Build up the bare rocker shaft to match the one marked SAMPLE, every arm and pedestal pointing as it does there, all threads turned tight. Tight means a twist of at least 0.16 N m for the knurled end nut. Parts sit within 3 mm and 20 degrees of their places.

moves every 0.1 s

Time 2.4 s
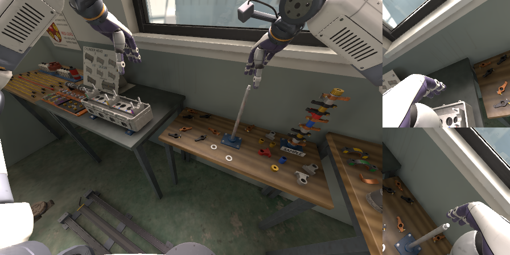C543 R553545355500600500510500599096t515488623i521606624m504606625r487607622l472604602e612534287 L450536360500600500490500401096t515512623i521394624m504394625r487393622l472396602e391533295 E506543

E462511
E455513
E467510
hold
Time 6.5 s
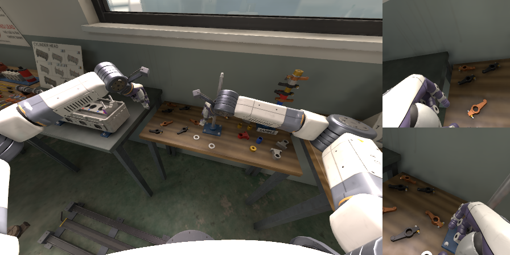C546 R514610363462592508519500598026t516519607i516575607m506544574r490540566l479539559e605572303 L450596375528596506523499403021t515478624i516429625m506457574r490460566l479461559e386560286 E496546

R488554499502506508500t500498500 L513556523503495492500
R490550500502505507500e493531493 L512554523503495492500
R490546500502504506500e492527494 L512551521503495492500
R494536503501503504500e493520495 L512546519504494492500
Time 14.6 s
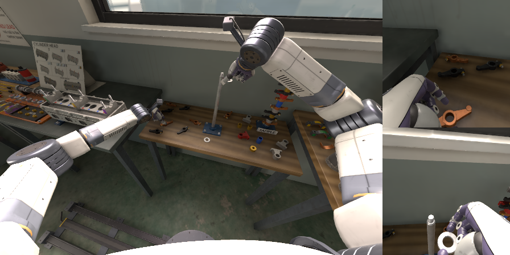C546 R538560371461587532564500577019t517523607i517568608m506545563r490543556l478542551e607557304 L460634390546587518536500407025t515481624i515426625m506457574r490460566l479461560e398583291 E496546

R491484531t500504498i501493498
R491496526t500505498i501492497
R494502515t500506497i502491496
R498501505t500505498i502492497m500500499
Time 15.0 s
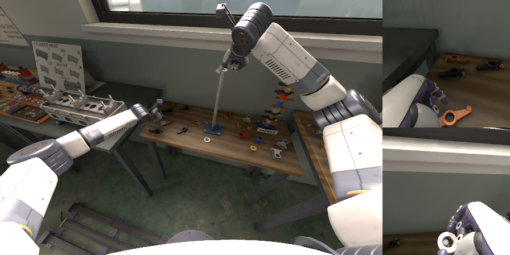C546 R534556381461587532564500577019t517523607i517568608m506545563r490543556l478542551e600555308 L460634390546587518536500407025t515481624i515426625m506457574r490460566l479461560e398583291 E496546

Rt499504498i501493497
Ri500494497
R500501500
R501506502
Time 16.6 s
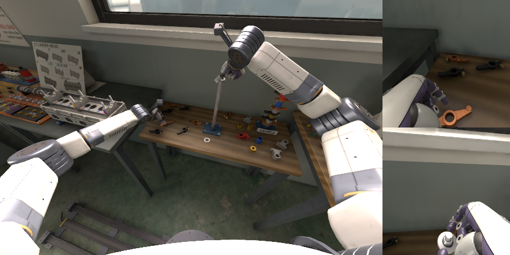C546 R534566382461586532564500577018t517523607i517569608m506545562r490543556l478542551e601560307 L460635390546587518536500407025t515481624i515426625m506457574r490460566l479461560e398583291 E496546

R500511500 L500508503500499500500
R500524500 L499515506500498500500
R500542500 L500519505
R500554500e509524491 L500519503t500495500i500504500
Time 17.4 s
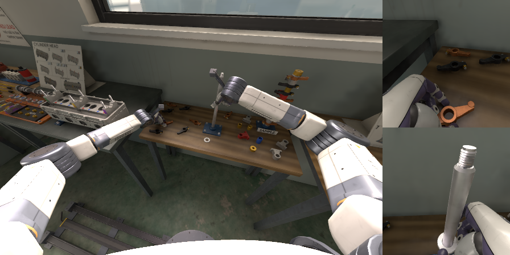C546 R534602382462587532564500577018t517523607i517568608m506545562r490543556l478542551e605576302 L460643392546587519538500407016t515475624i516430625m506457574r490460566l479461560e402587291 E496546

R501564500e499527491 Lt500497500i500504500
R500564500e498525491 Lt500501500i500504500
R500557500t499504498i501493497e495523493 Lt500497499i500503499
R500550500t499505498i502492497e494520494 Lt501490497i501510497m500500498r500500498l500500498
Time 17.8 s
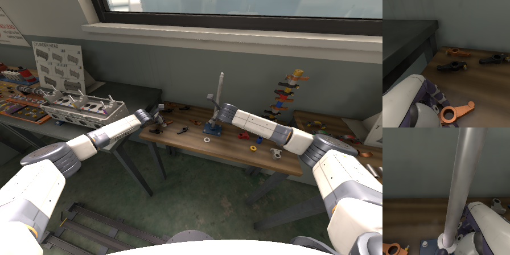C546 R534625382461586532564500577018t517523607i517568608m506545562r490543556l478542551e604587298 L460643392546587519538500408015t515475624i516433626m506457574r490460566l479461560e402587291 E496546

R500537500t499504498 Lt501482495i502515495m500500497r500500497l500500497
R500525500i501494498 L500499500t501482495i502516495m500500497r500500497
R500513500t500501499i499498499 L500496500i502516495m500500497r500500497l501500497
R500506500t500499500i499501500 L500492500m500500497r500500497
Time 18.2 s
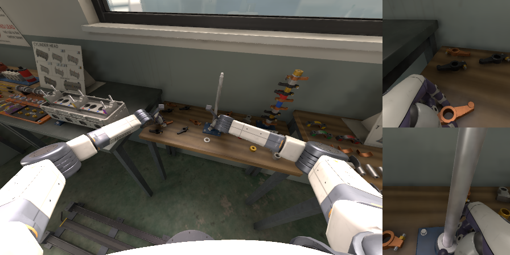C546 R534640382461586532564500577018t517523607i517568608m506545562r490543556l478542551e603592296 L460643392546587519538500408012t515473624i515434625m506457570r490460563l479461556e402587291 E496546

Rt500496500i499503500 L500487500m500500497r500500497l501499498
Rt499494501i499506500 L500484500m500500497r500500497l500500498
Rt499495500i499507500m500499505r500498504l501498503 L500484500
Ri500505499m500499506r500499504l500499503 L499488500m500500497r500499497l500500498
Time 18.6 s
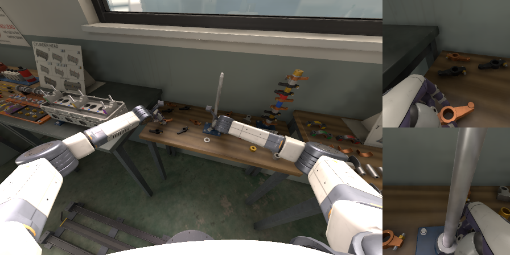C546 R534640382461586532564500577027t516518607i516574608m506544564r490542557l478541551e603592296 L460637392546587519538500408012t514473624i515434625m506456567r490460559l479461554e401585292 E496546

Ri500502499m500501507r500498507l501498506 L500493500
Rm500500506l500499504
Rm500500505r500500503l500500503 Lt503483495m500499498r500499499l500499499
Rr500500502l500500502
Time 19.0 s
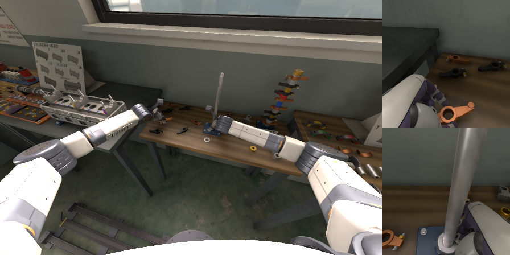C546 R534640382461586532564500577028t516517607i516576607m506544572r490540564l478540557e603592296 L460635392546587519538500408012t515472624i515434625m506456564r490459557l479460552e400584292 E496546

R502499499m500500502r500500502 L501498500
R508494493 L508491500500501500500m500499499r499499499l500499499
R516487487500501500500r500500501l501500501 L517481499501503500500e503491506
R525482479500504500500 L526469499501506500500e505485510
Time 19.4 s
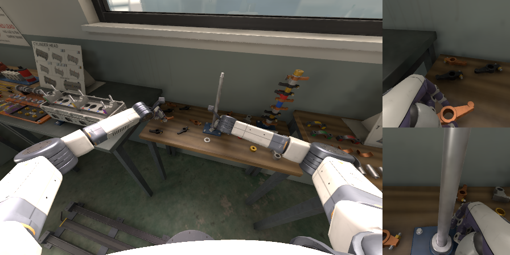C546 R538638380462586533564500576028t516517607i516576607m506544574r490540565l478540559e607590294 L464632392547587518536500407013t515472624i515434625m506455562r490458556l478459551e401582293 E496546

R533479475500508500500 L532462499500507500500e508482512
R539474473499514500500 L536456500500508500500e512480514
R541470475499519500500 L536454500500509500500
R542466477500522500500 L535451501500509500500
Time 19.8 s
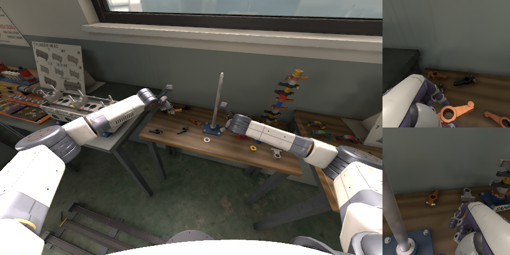C546 R553627370468586539577500563028t516517607i516576607m506544574r490540566l479540559e617585287 L477615392548587513526501403013t515472624i515434625m506455562r490458556l478458551e405575298 E496546

R541466479500521500500e517483489 L535450502499509500500
R533471483500517500500 L534449502500509500500
R523478488499512500500 L534448503500510500500
R512488494499507500500 L532448504500510500500e524473512
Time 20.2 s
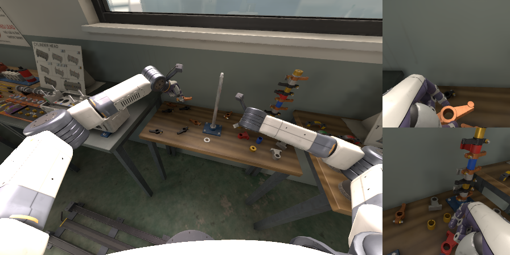C546 R567615362478586546590500543028t516517607i516576607m506544574r490540566l479540559e623580283 L492594392549587506512500401013t515472624i515434625m506455562r490458556l478459551e414565305 E496546

L531448504500509499500e526470512
L529449503500509499500
L531448502500510500500
L532450501500510500500
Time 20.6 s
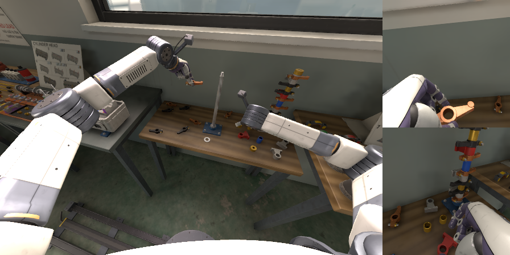C546 R568613362480587546591500540028t516517607i516576607m506544574r490540566l479540559e623579283 L505571393550586499498500400013t515472624i515434625m506455562r490458556l478459551e427552309 E496546

L534453498501510500500
L536459494501509500500
L538465489500509500500
L539476483500509500500
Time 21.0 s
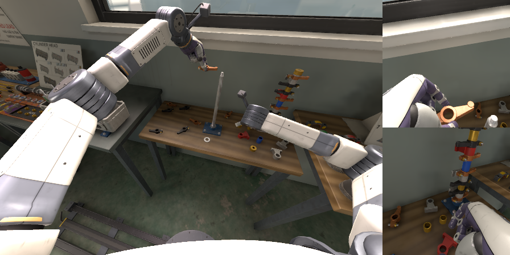C546 R568613362480587546591500540028t516517607i516576607m506544574r490540566l479540559e623579283 L520554391549587492484500401013t515472624i515434625m506455562r490458556l478459551e442542310 E496546

L538484479500509500500t501483495r500499500e520484498
L531494479500506500500e508487498
L523500482500504500500e502490498
L512503489
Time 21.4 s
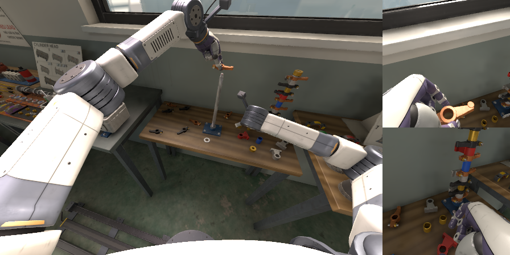C546 R568614362480587546591500540028t516517607i516576607m506544574r490540566l479540559e623580283 L533551382548587487475500403013t515472624i515434625m506455562r490457556l478459551e448538310 E496546

L504501496
L500499500
hold
hold
hold
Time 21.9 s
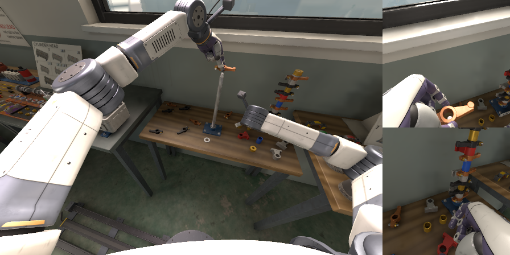C546 R568614362480587546591500540028t516517607i516576607m506544574r490540566l479540559e623580283 L535551381548587487474500403013t515472624i515434625m506455562r490457556l478459551e448538310 E496546

L501506500500501500500
L501514501500502500500
L500520501
L500523500
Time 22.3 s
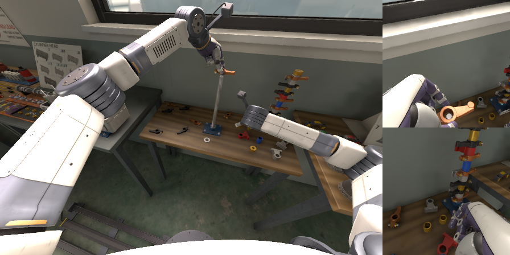C546 R568614362480587546591500540028t516517607i516576607m506544574r490540566l479540559e623580283 L535556381548587486472500404013t515472624i515434625m506455562r490457556l478459551e447541310 E496546

L500527499
L499532500
L499544500e491523502
L499553500e490526501
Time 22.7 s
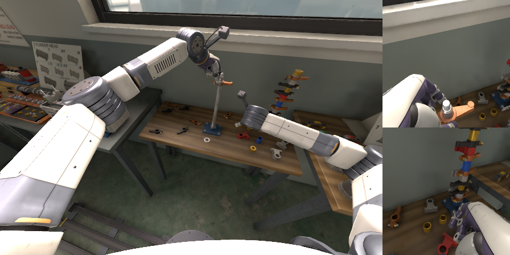C546 R568614362479587546591500540028t516517607i516576607m506544574r490540566l479540559e623579283 L535570381548587486472500404013t515472624i515434625m506455562r490457556l478459551e444549311 E496546

L499560500e491529500
L499564500
L500565500
L499565500
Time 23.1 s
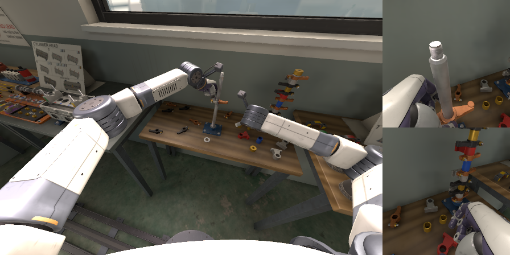C546 R568614362479587546591500540028t516517607i516576607m506544574r490540566l479540559e623579283 L535596381548587486472500404013t515472624i515434625m506455562r490457556l478459551e442562311 E496546

L499565499e501533495
L500563500e505531494
L500558500e508528494
L500550500e508524493
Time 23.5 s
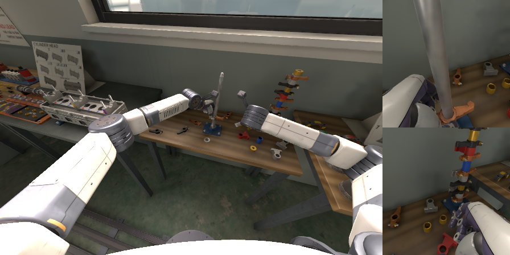C546 R568614362480587546591500540028t516517607i516576607m506544574r490540566l479540559e623579283 L535622381548587486472500404013t515472624i515434625m506455562r490457556l478459551e444575309 E496546

L499537500
L500525499t501488497i502513496
L500513500t501496499i501505499
L500506500t500501500i500499500
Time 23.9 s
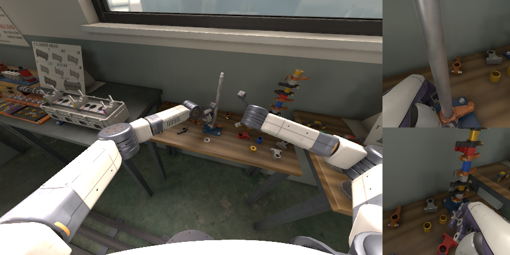C546 R568614362480587546591500540028t516517607i516576607m506544574r490540566l479540559e623580283 L535634381548587486472500404013t514472624i515433625m506455562r490457556l478459551e446581307 E496546

Lt500503500i500497500
Lt500505500i500495500
Lt500507500i500494500m500501505r500502504l500501504
Li500496500m500502507r500501503l500501503
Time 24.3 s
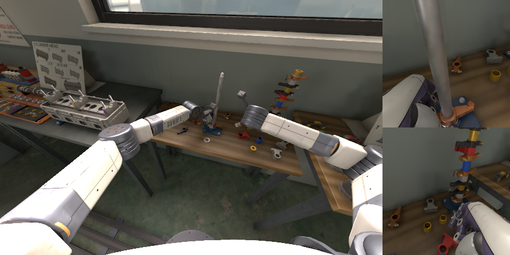C546 R568614362480587546591500540028t516517607i516576607m506544574r490540566l479540559e623580283 L535635381548587486472500404021t514478624i515428625m506455564r490458557l478459552e447582307 E496546

Lm500502507r500502507l501502506
Lm500500506l501500503
Lt501500501m500500505r500500504l500500503
Lr500500502l500500502
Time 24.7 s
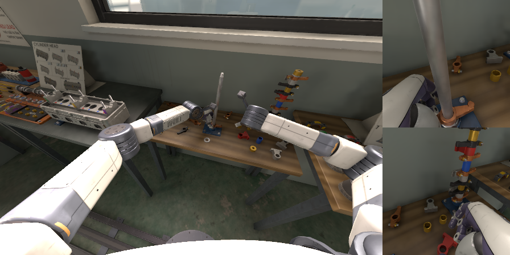C546 R568614362480587546591500540028t516517607i516576607m506544574r490540566l479540559e623580283 L535635382548587486472500404024t515481624i515426625m506457573r490460564l478460557e447582307 E496546

Lr500500502
Rt501499504i499503506
Rt502492512i498512514 Ll501500501
Rt501481516i499522515
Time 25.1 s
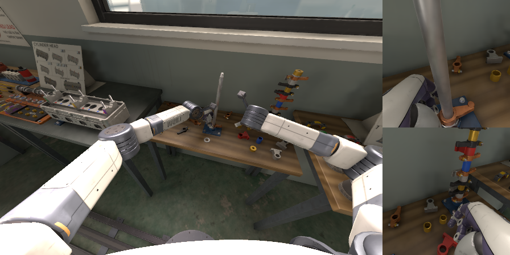C546 R568614362480587546591500540038t518512616i514586619m506544574r490540566l479540559e623579283 L535635382548587486472500404024t515480625i515426625m506457574r490460566l479460559e447582307 E496546

Rt497475511i500523508
Rt499481504i501514502
Rt499490499i501506500
hold
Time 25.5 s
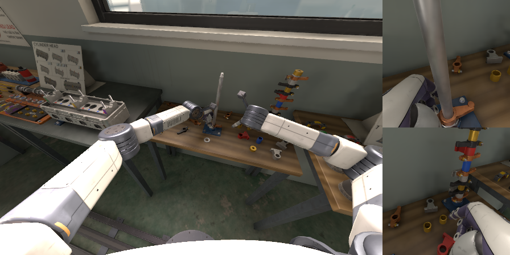C546 R568614362480587546591500540071t516489623i515605624m506544574r490540566l479540559e623579283 L535635382548587486472500404024t515480625i515426625m506457574r490460566l479460559e447582307 E496546

hold
R510503498497499498500t499509501i500495501 L496491501
R522506496493498496500t499516501i499488501 L491483502
R536509493488497494500t500515501i500488501 L483480504
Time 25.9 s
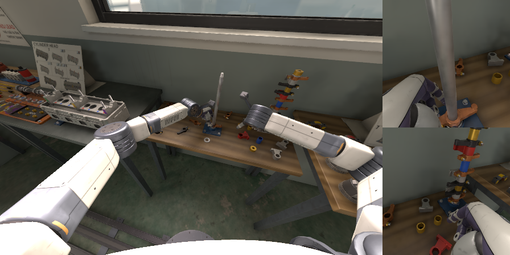C546 R574616361482590539591500542054t515500624i515594626m506544574r490540566l479540559e625578281 L533630382548587486472500404024t515480625i515426625m506457574r490460566l479460559e444580307 E496546

R546511490485496493500t500505500i500492499 L479485505
R552513490483496492500t500503500i500502500 L484491505
R553514490482496491500t500510500i500495500m500500499r500500499l500500499e514485483 L494497502
R554515491482496490500t500504500i500497500m500499500r501500500l500499500e510485488
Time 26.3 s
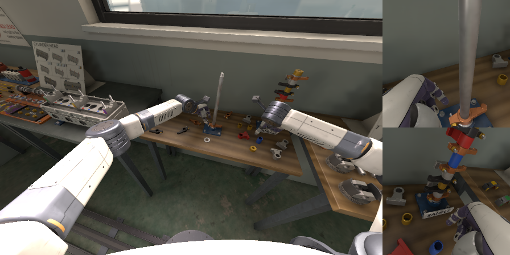C546 R596622356492599515588500548042t515509625i515588626m506544574r490540565l479540559e632573273 L527627384548587486472500404024t515480625i515426625m506457574r490460566l479460559e439578308 E496546

R554514492482496490500t500508500i500489500m500500498r500500498l500500499e508490489
R552514493482496490500t500496500i500501500m500500501r500500501l500500501
R549514494483496490500m500500501
R543514495485496490500i500504499
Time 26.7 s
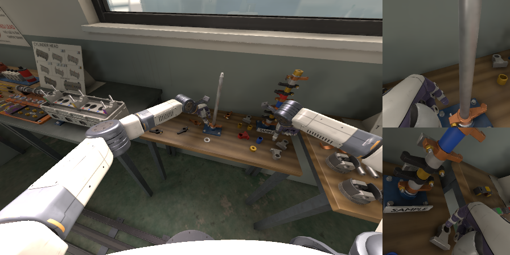C546 R618628352506599490585500553044t515507625i515587626m506543574r490540566l478539559e634570270 L527627384548587486472500404024t515480625i515426625m506457574r490460566l479460559e439579308 E496546

R537513497488496491500
R526514499492497494500
R515515499495499496500
R507511500
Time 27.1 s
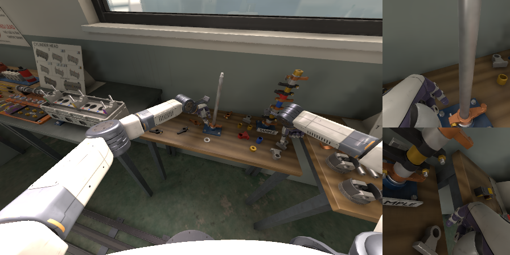C546 R628634351514597479583500556045t515506625i515588625m506543574r490540566l478539560e633571271 L527627384548587486472500404024t515480625i515426625m506457574r490460566l479460559e439579308 E496546

R502504500499500499500
hold
hold
R502507503
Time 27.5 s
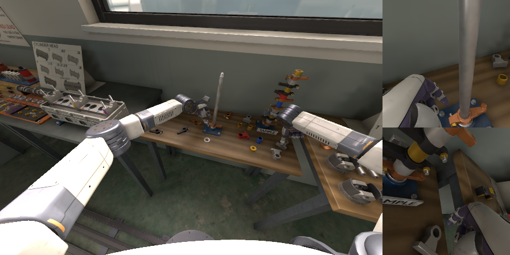C546 R629634351515597478583500556045t515506625i515588625m506543574r490540566l478539560e633571271 L527627384548587486472500404024t515480625i515426625m506457574r490460566l479460559e439579308 E496546

R504515504500499500500
R503519503
R501517502t500505500i500494500
R500511501
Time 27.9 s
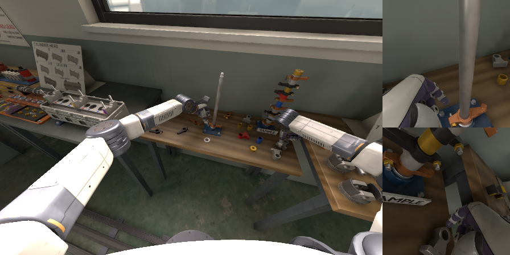C546 R630641352515596478583500556041t515508625i515584625m506543574r490540566l478539560e632574272 L527627384548587486472500404024t515480625i515426625m506457574r490460566l479460559e439579308 E496546

R500506500i500494500
Rt500504500i500494500
hold
Rt500503500i500501500
Ri500496500
Rt500510499i501488499m500500497r500500497l501500498
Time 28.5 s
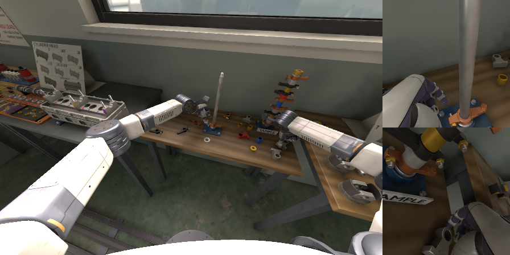C546 R630642352515597478583500556035t515512625i515580625m506543574r490540566l478539560e631574273 L527627384548587486472500404024t515480625i515426625m506457574r490460566l479460559e439579308 E496546

Rt501517498i502481497
Rt501518498i502482497m500500497r500500497l501500497
R500498500t501520497i502480497m500500497r500500497
R500492500m500500497r500500497l501500498
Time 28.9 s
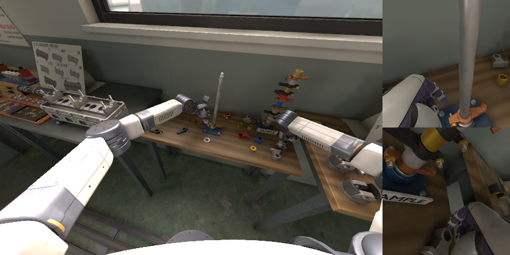C546 R630642352515596478583500556033t515513625i515577625m506543570r490540562l479539556e632574272 L527627384548587486472500404024t515480625i515426625m506457574r490460566l479460559e439579308 E496546

R499485500501498500500m500500497r500500497l500500498
R496484500501493500500m500500497r500500497l500500498
R492487500500488500500
R488491500499483500500i502480496m500500497r500501497l500501498e506490492
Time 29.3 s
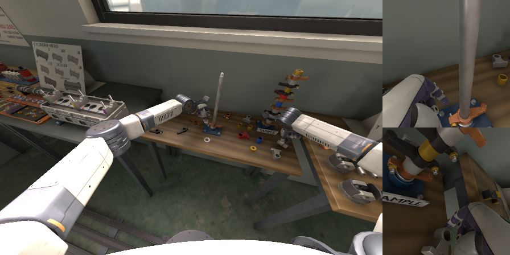C546 R629637352516597480579499562033t515513624i515578626m506544567r490540559l479539554e633572270 L527627384548587486472500404024t515480625i515426625m506457574r490460566l479460559e439579308 E496546

R485493501500479500500
R484494500500476500500m500501497l500501498
R483494499500474501500
R482494499500473501500r499501499l500501499
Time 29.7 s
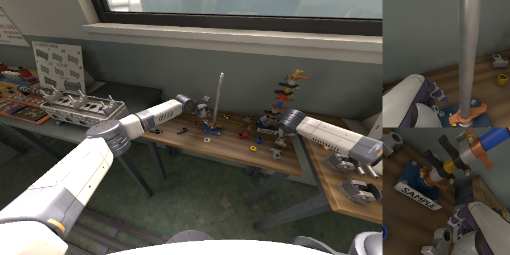C546 R622634352522597487552500585033t515513624i515578626m506544563r490541557l478541552e636568265 L527627384548587486472500404024t515480625i515426625m506457574r490460566l479460559e439579308 E496546

R481494500500471500500
R481494500500471500500
R481494500500470500500r500502499
R481494499500471501500
